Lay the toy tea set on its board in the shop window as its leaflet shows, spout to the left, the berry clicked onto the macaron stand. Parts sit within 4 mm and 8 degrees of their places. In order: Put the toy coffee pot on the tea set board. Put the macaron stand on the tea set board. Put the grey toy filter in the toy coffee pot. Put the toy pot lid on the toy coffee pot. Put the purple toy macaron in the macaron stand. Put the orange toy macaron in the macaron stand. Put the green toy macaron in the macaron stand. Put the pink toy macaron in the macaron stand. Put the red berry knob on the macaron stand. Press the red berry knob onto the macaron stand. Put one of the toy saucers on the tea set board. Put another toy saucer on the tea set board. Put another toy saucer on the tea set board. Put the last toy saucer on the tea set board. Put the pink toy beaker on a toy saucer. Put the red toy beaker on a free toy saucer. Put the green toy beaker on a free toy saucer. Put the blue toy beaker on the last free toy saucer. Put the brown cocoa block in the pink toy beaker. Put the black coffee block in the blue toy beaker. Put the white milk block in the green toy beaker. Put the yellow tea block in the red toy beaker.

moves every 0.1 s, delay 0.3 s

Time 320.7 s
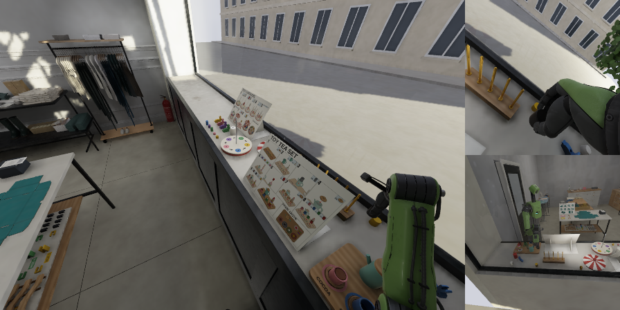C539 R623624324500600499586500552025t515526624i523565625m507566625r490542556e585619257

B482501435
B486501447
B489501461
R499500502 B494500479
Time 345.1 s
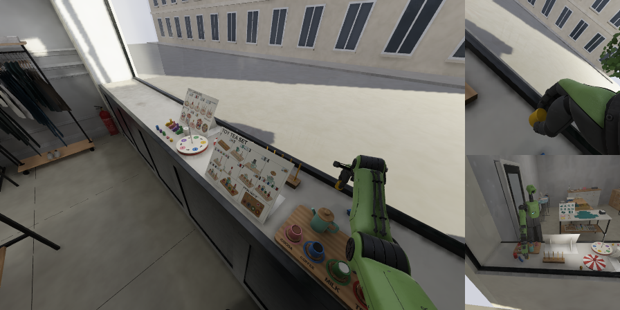C539 R622639366500600500560500580025t515526625i524566625m506566625r490543556e577602284

R500499499 B439502447
B446501451
B455501459
R499502503 B466500469
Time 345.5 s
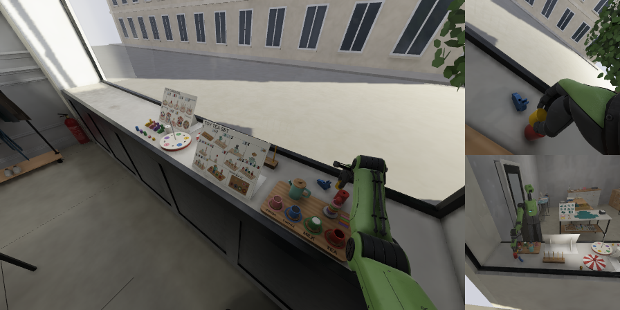C539 R622639366500600500560500580025t515526625i524566625m506566625r490543556e577602285

R500502503 B480499481
hold
R500503505
R500503504
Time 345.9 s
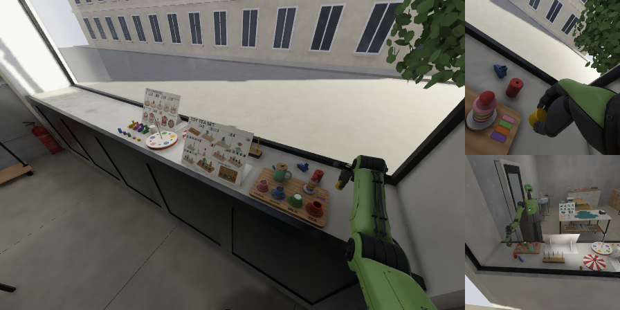C538 R622638367500600501560499580025t515526625i524566625m506566625r490543556e578603282

hold
hold
hold
hold
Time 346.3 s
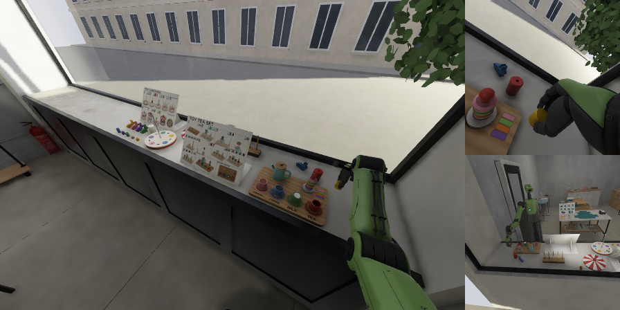C539 R622640366500600500560500580025t515526625i524566625m506566625r490543556e577602279

hold
hold
hold
R491500494500499500500 B500500500
